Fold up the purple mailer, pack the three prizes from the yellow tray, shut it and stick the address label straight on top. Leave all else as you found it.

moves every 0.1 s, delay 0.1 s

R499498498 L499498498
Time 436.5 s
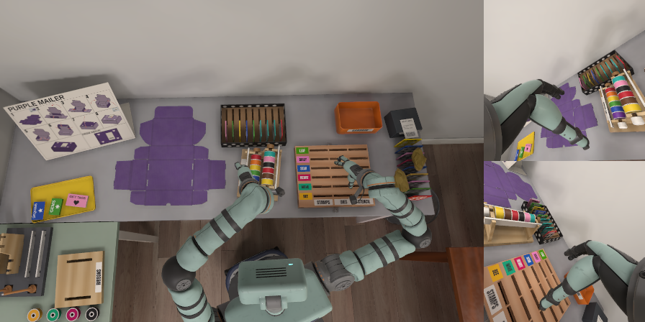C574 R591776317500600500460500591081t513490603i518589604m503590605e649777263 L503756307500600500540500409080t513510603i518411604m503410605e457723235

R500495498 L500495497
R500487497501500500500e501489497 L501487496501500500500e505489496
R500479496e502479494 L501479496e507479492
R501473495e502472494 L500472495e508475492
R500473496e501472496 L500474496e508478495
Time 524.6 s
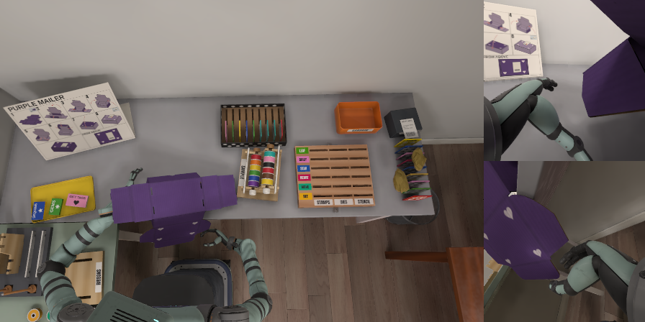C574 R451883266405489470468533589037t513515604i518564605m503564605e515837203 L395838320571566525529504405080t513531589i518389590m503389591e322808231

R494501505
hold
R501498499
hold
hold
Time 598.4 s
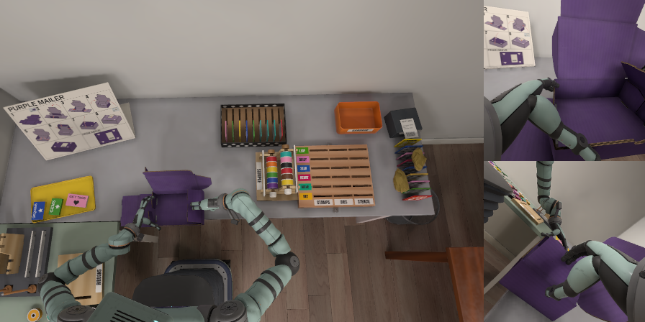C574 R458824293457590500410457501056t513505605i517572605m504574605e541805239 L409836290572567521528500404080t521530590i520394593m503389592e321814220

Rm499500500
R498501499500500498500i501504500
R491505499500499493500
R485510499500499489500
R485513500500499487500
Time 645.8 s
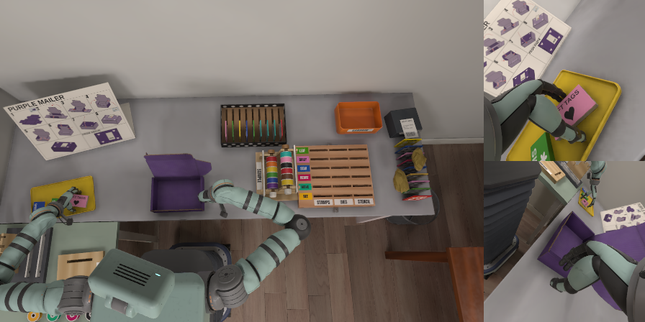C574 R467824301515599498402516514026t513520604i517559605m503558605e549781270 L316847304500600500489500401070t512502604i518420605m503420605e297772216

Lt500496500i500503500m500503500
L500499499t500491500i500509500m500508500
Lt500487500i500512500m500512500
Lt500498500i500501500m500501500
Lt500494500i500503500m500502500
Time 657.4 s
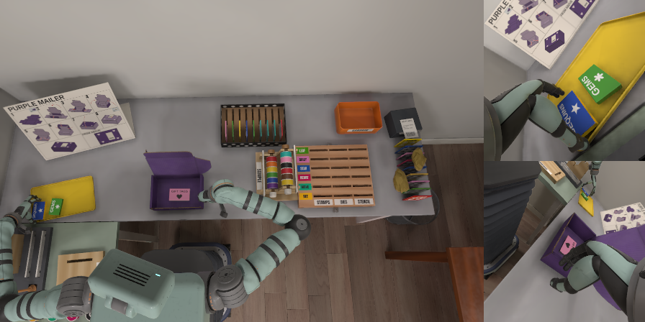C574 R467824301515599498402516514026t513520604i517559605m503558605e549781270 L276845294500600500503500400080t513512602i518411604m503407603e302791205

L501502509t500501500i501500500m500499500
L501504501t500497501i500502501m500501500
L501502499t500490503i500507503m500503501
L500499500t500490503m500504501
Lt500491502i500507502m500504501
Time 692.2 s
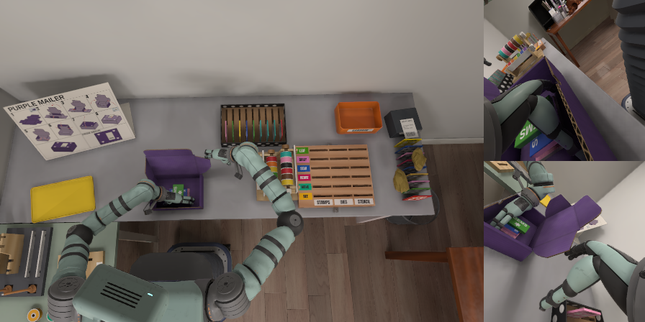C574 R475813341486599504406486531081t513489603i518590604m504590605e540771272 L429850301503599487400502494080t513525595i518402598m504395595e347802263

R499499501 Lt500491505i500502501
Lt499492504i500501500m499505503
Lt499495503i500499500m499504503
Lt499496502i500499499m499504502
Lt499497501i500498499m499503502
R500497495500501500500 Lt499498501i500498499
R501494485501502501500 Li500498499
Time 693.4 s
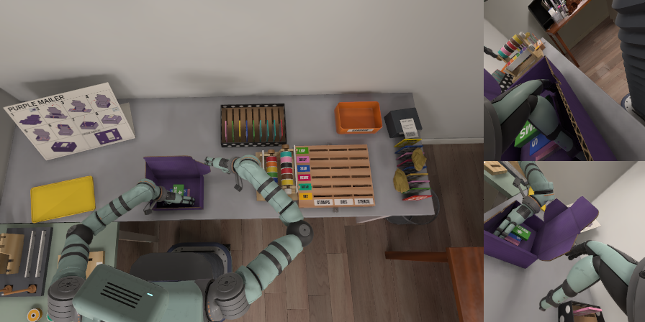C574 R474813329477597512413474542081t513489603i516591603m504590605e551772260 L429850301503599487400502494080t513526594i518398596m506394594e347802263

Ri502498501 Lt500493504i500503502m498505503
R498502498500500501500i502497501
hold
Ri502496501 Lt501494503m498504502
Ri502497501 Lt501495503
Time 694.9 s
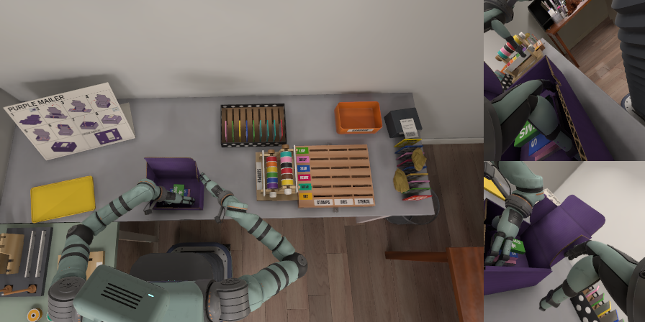C574 R461821316475592532445460573081t513489603i518585605m504590605e541803239 L429850301503599487400502494080t512526594i518399596m505394594e347802263

R480499507491501493500
R490499504i502500500
Ri501499500 Lt500495503i500501500m498503502
R499499499 Lt500496502i500500499
Ri500498501 Lt500497502i500499499m498502502
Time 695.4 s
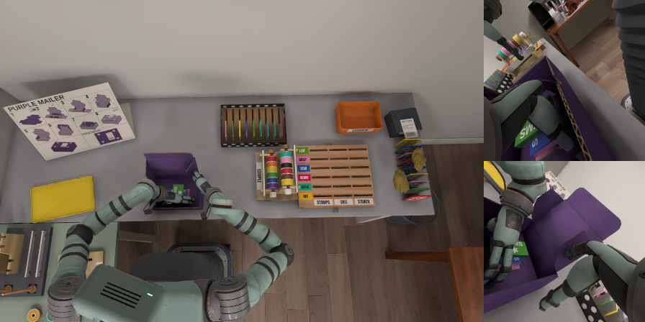C574 R457821317481595525443469576081t513489603i519582605m503589605e536803246 L429850301503599487400503494080t513526594i518400597m505395595e347802263

Lt500497501
Lt500496502m498503502
Ri499500500 Lt500495503i500501500
Rm501501500 Lt500492505i499503502m498504503
Rm501502500 Lt500490505i499504502m498505503
Ri500504499
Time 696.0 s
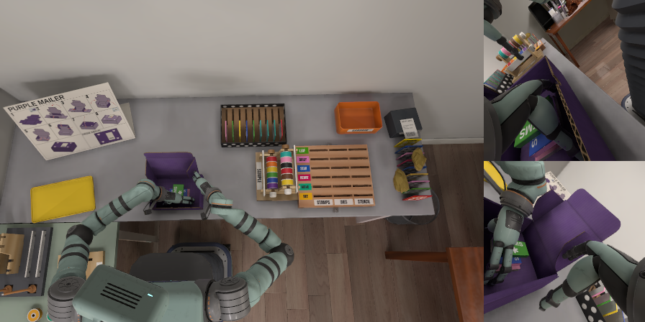C574 R457821317481595525443469576081t513489603i518581606m503589605e536803246 L429850301503599487400503494080t513526594i518400597m505395595e347802263

Ri500507498 Lt500491505i500502501
Ri500508498 Lt500493504
Ri500509498 Lt500492505i500502501
Ri501508498
Ri501506498m500499500 Lt500494503i500501500m499504502
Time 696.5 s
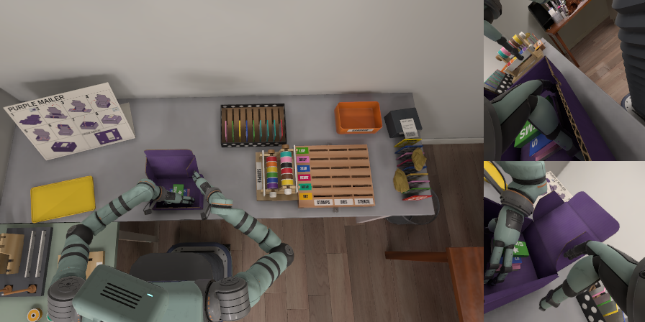C574 R457821317481595525443469576081t513489603i517587605m504591605e536803246 L429850301503599487400502494080t513525595i518401598m505394595e347802263

Ri501505498 Lt500495502i500499499
R495499501498499498500 Lt500497502i500498499m499503502
R488499504495498496500i502504498 Lt500498501i500498499
R484500506493498494500 Lt500499500m499503502
R484501507493499493500 Lt499500500i500499499
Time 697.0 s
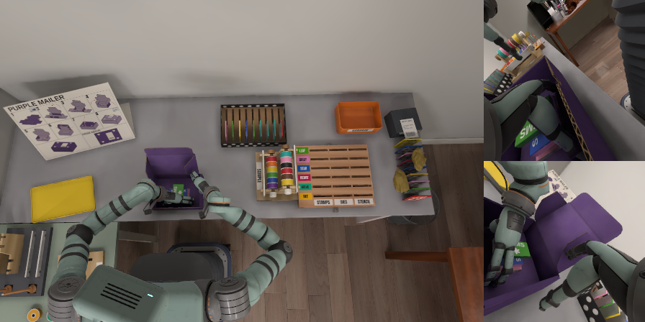C574 R453821318485597520441475577081t513489603i517590604m504590605e532802253 L429850301502599487400502494080t513524595i518399596m505393594e347802264

R486501509493500494500 Li500499499
R489501512493502495500i500501500m500502500
R492501510495502497500i499500500 Lt500498501
R496500505498501499500 Lt500495503i500502502m499504503
R505497495501500501500m500504499 Lt500493504i500503502m499505503
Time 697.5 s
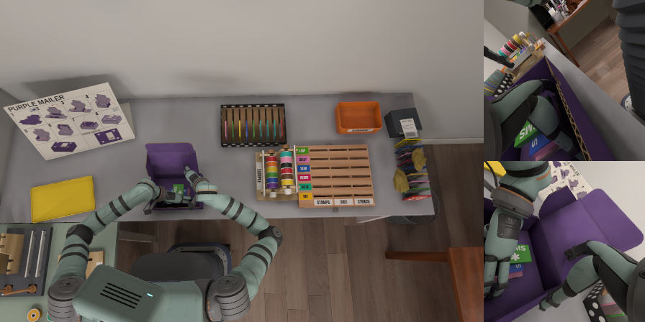C574 R448822323494599509441489580081t513489603i518590604m504587606e525800263 L429850301503599487400502494080t513526594i518398595m505394594e347802263

R514492484504500503500m500505499 Lt500491505i500505503
R522489481505499503500
R528488484502497502500m499503499 Lt500493504i500502501
R531488491499496500500t500511501i500495501m500493500 Lt500494503i500501500
R532490496498495498500t500516501i500490501m500487500 Lt500495503i500500499m499504503
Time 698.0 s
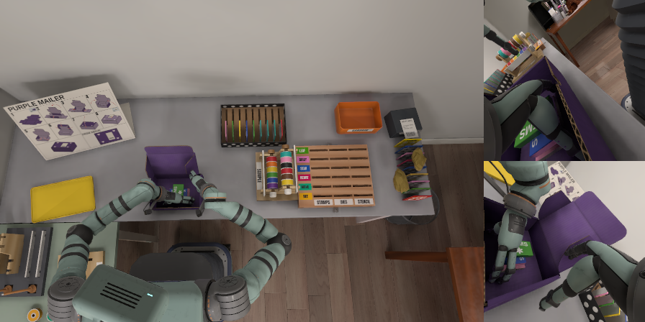C574 R458818316490599513439483577081t513489603i518589604m503592604e539796254 L429850301503599487400502494080t513525595i518401597m504394595e347802263

R524493499498496498500t500516501i500490501m500489501 Lt500496502i500499499m499504502
R511496500t500513500i500489500m500489500 Li500499500
Rt500513500i500488500m500488500
Rt500513500i500488500m500488500 Lt500493504i500502501m499505503
Rt500506500i500488500m500488500 Lt500490506i500504502
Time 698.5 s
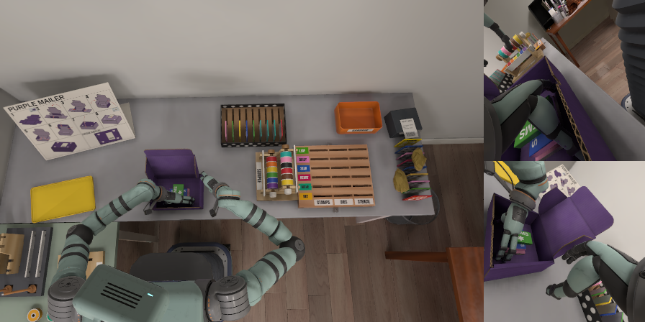C574 R467815315491599511435486575049t513511604i518572605m503573605e544792252 L429850301503599487400503494080t513525594i518400597m505394594e347802263

R500499499t500504500i500489500m500488500
Rt500503500i500495500m500495500 Lm499506503
Ri500495500m500495500 Lt500492504i500501501m499505503
Rt500503500m500497500 Lt500493503
Rt500504499i500495499m500498500 Lt500495502i500499499m499504502
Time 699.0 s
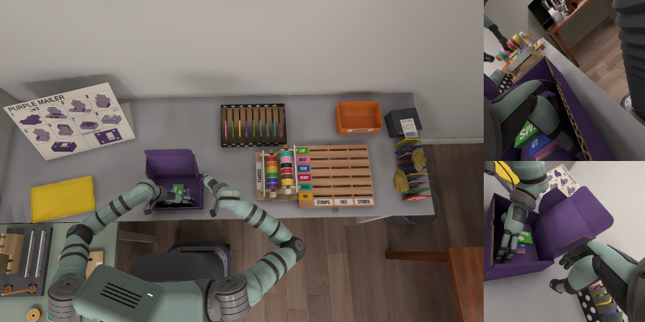C574 R467816315491599511435486575029t513519604i518560605m504560605e544792252 L429850301503599487400502494080t513525595i518401598m505394595e347802264

R498494500500502500500t500501500i500499500m500498500 Lt500497502i500498499m499503502
R494480500500509501500t500507499i500495499m500498500 L499506498502499500500i500498499
R490467501500515502500t500498500i500501500m500500501 L499506498504499500500t499499500
R488462504500516503500t500499500m500500501 L499506498504499500500t499499500i500499499
R486462509500516504500m500501500 L499505498504499500500t500499501m499503502
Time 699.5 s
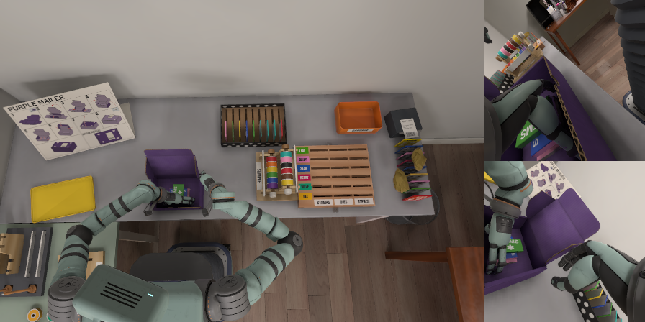C574 R462801317490599513454484587025t513520604i518558605m504559606e541789259 L429850301503600492400502494080t513525594i518399596m505394594e347803262

R482463518500514505500 L498505498504500500500t500497502i500500499m499503502
R479464525500512507500m500500499 L498505498504500500500t500493504i500502501m499504503
R478465527501512507500 L498505499504499500500t500489506i500504503m499506503
R478467528501512507500e470490528 L498505499504500500500t500490505i500504502m499505503
R477473531501512507500 L498505499502500500500t500491504i500503501
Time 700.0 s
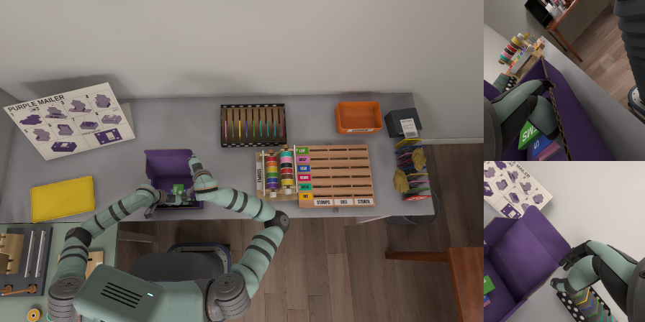C574 R452784329482597516476480595026t513520604i518558605m504559605e527782277 L429850301502600500400502494080t513525595i518400597m504395595e345804261

R478484533501511507500 Lt500494504i500501501m499504502
R481501532502509506500 Li500501501
R486519525503506504500 Lt500492505i500503502m499505502
R494535510505503502500 Lt500490505i500505502
R499540498508501501500t500503500i500497500m500497500 Lt500492504i500503501
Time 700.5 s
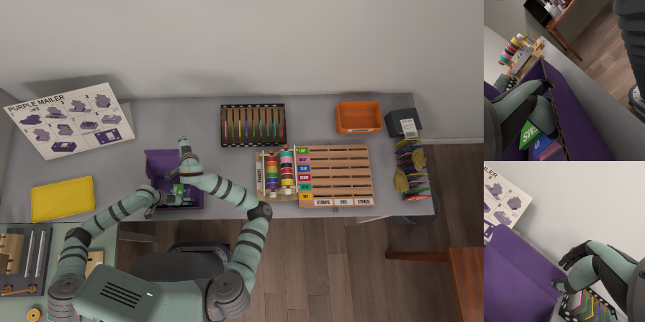C574 R443789343476594522492475597026t513520604i518558605m504559605e516785280 L429850301502600500400502494080t513525595i518400597m504395595e345804261

R501525494513500500500t500504500i500496500m500496500 Lt500494503i500501500m499504502
R500508494517500500500m500496500 Lt500496502i500499500m499503501
R500502495518500500500t500503500i500496500m500496500 Lt500497502
R500502496517500500500t500503500i500501500m500496500 Lt500498502i500499500m499502502
R500503496517500500500m500496500e508511486 Lt500498501m500502501
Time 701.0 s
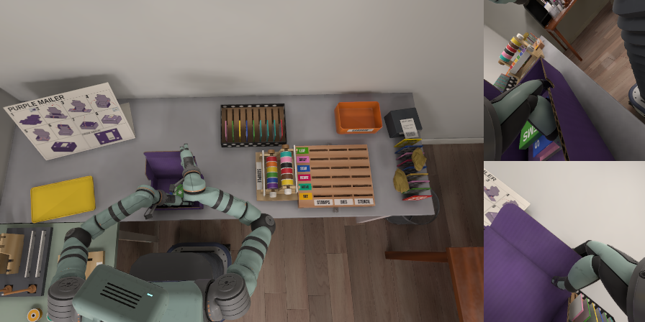C574 R443795342476584549492448585017t513524604i518554605m504553605e520795271 L429850301501600500400501494080t512525595i518398596m504395595e345804261

R500504495518500500500t500498500m500496500e508511486 Lt500499500i500499499
R500505496518500500500m500496500e506512484
R500505497518500500500i500501500m500496500e504512484 Lt500498501
R500506497518500500500m500496500e503512484 Lt501496503i500501501m499502502
R500508497518500500500m500496500e501513485 Lt501492505i500503502m499504503
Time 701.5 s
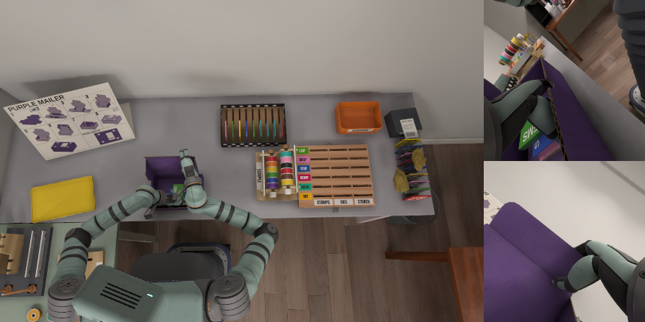C574 R443796340475562574493422563018t513523604i518560605m504548605e522801263 L429850301502600500400502494080t512525594i518398596m504395595e345804260

R500508498518500500500i500499500m500495500e499512486 Lt501489506i500506503m500505503
R500508499518500500500t500508499i500494499m500498499 Lt501490505i500504502
R500507499518500500500t502521493i499486496m500495496 Lt501493504i500502501m500504502
R500508499518500500500t504532486i499478493m501492495 Lt500496503i500500499m500503502
R500508500518500500500t504527486i499481493m501492495 Lt500497502i500499499m499502501
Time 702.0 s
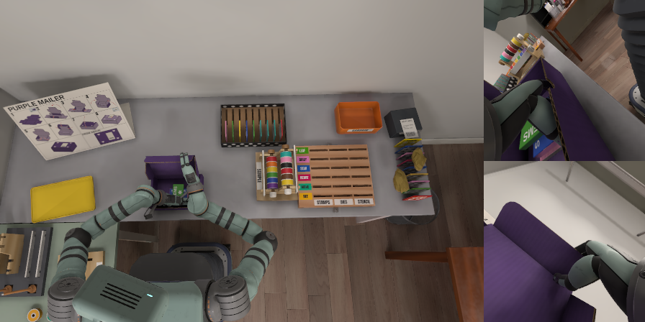C574 R443798339475534591493406533000t514534601i517550603m504544604e521807256 L429850301502600500400502494080t512525595i518399597m504395596e345804261

R500505498513500500500t502514494i500493498m500494497 Lt500498501
R500499493500500500500t500501500i500504501m499498499 Li500499500
R500493490488500500500t500495501i501507502m499500500
R500491488483500500500t500495501i500507501m500500499
R500491488483500500500t500495501i500506501m500501499e504498499
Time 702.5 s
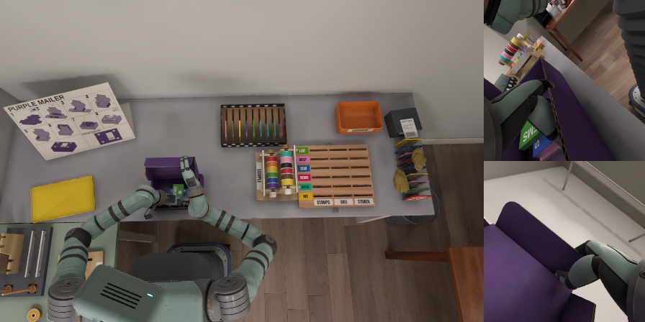C574 R443796335475539589492408538005t514533602i517554604m504546605e522809253 L429850301502600500400502494080t512525594i518398596m504395595e345804260

R500492489483500500500t500496500i500504500m500502499e503497503
R500492490482500500500t500497500i500504500m500503499e500498504 Lt501499501i500499499
R500492489482500500500m500502500e497499505 Lm500501501
R499492489485500500500i500501500e495499505
R499495494492500500500i500498500 Lt500497501m499502501
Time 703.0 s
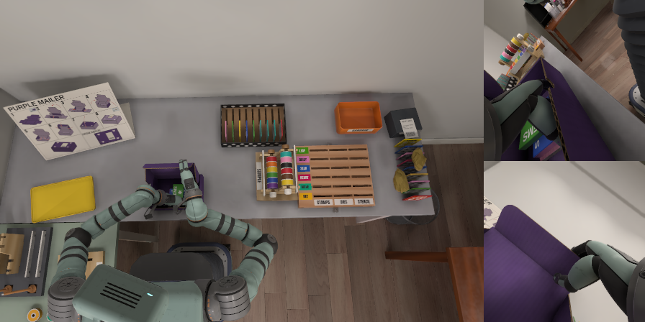C574 R443794329475565572492425565013t514529602i517559604m504549604e521808255 L429850301502600500400502494080t513525594i518398596m504395595e345804261

Ri500496500 Lt500496503i500501501
Ri500496500 Lt500495503i500502501m499503502
Ri500496500 Lt500492504i500504502m499504502
R503497499497500500500 L498505499t500488506i500506503m499505503
R514491498490500500500 Lt500489506
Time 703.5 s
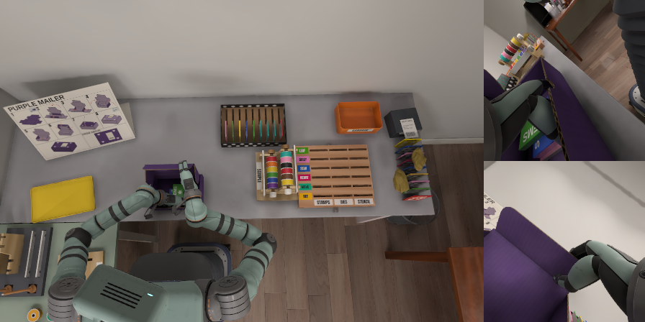C574 R444793328475567569492427568011t514528602i517554604m504549604e521807256 L429850301502600500400502494080t512525595i518399596m504395595e345804260

R524484498484500500500
R527482498482499500500e515484511 Lt501491505i500504502
R525486498483497498500e517480512 L499502500t501492504i500503501m500504502
R520498499485493496500t500498501i500501500m500503500 L498491501t501494503i500501501
R515507500488489494500t499495502i500503501m500508501 L499477502t500496502i500499500m500502501
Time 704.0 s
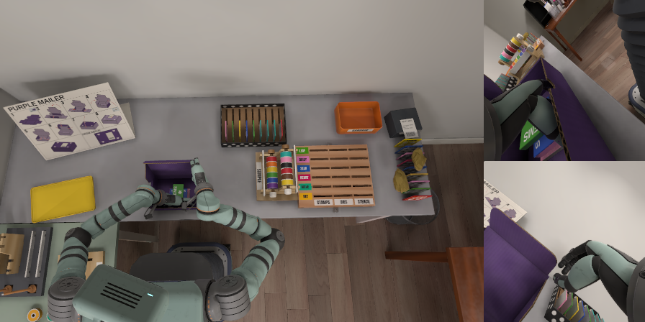C574 R457788327474586545486451586011t514528602i517553604m504549604e530799260 L429848301501600500400501494080t513521597i518401597m504398597e345803261

R513511500489488494500t499494502i500504501m500509501 L500464502t500504498i500495498m500498500
R513512500489487494500t499494501 L499459501500498500500t500502500i500501501m500502502
R512512501490486494500i500502501 L499458501498491501500t500494504i500508505m500508506
R510514502491486495500 L498460501496484501500t500490506i500513508m500512508e495486510
R508518504493485496500i500501500m500501500 L495465501496482500500t500489505i500512506m500512506
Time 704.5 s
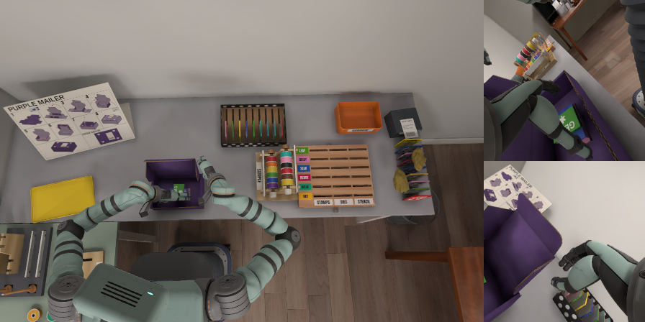C574 R464796327477595521459471587024t513521604i517558605m504558605e542787260 L428828302501600498402500480080t513517600i518405601m504404602e341795268

R505521507496483498500 L493470500497482499500t500493503i500506503m500506503
R503523508497482500500t500499500 L491473498497482499500t500494502i500505502m500506501
R502524509497482500500 L491475497496482499500i500502501
R501523510498482500500 L491475498497482498500t500498501i500503501m500504500
R500524510498482500500 L492472500497482498500
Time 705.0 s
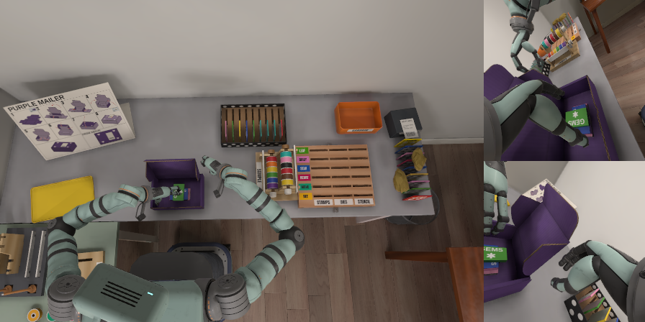C574 R466809332474596506432477570025t512521604i517558605m504559605e542785261 L424813302505600493415500448080t513508604i518413605m504413605e335788269

R499524510498483500500 L494466502497483498500
R498524510498483499500 L496461505497483497500t500499500
R497523509498482499500 L498460506497482497500e501477514
R494523508499482500500 L498459505497482497500e502475515
R490523506500482500500 L499459505497482497500
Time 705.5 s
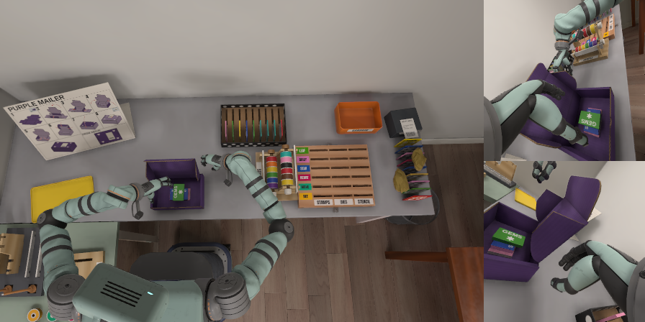C574 R464825338474596491411480541025t512520604i517558605m504559605e532788269 L422790305514599490440500420080t513507604i518414605m504414605e334775276

R486522505500482500500 L500461508497483498500
R481519504501482500500 L506466517495485500500
R474517502501483500500 L512473528492487502500
R463514498500485501500 L519480537490489503500
R454511495500486501500 L521489544489492504500e541483520
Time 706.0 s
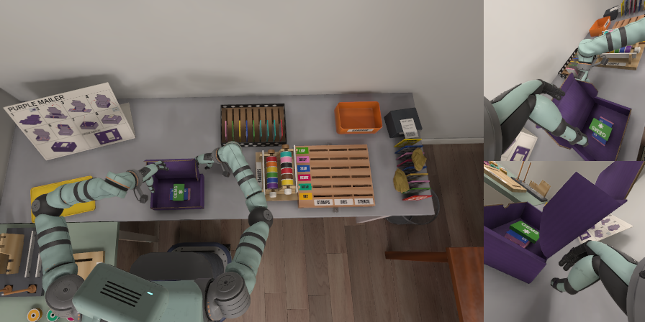C574 R451835339476596484403478513026t512520604i517558605m504559605e512790279 L427776317515597482461489409080t513507604i518414605m504414605e343756287

R450508494500486501500 L518504546490497505500e542496515
R456505494500488502500 L513515545492500504500e539503510
R475501495500494501500 L510516542492501503500e539503508
L508513532494502503500
R501498498 L506507516497502502500
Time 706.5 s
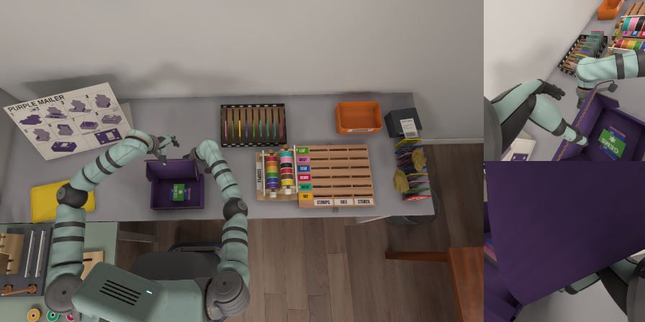C574 R433838337477595479403476496026t512520604i517558605m504559605e494787284 L435781341507593463464468412080t513507604i518414605m504414605e365754293

hold
hold
L498500499
hold
hold
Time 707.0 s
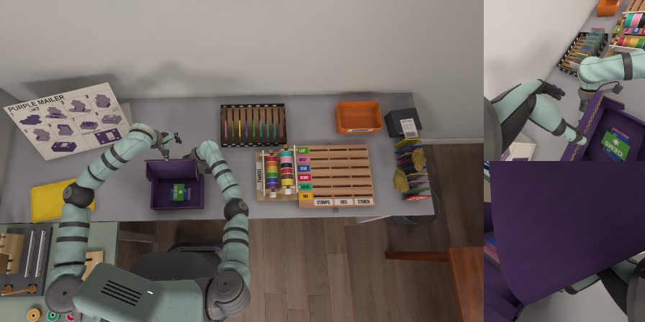C574 R433838337477595479403476497026t512520604i517558605m504559605e494787284 L435782342507593464463469412080t513507604i518414605m504414605e366754293

hold
R501498498
R501498497
hold
hold
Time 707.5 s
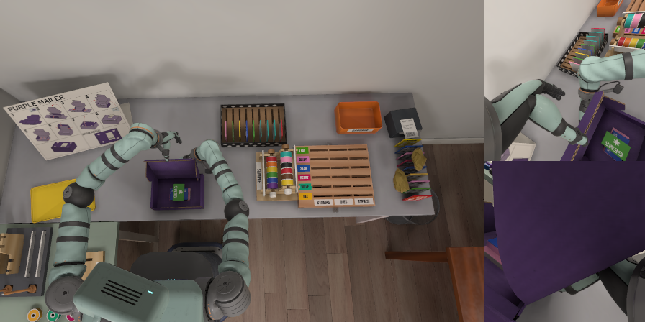C574 R434838337477595479403476497026t512520604i517558605m504559605e495787284 L435782342507593464463469412080t513507604i518414605m504414605e366755293

L499505504
L499511509
L500513506501499500500
L501512499
L500508486
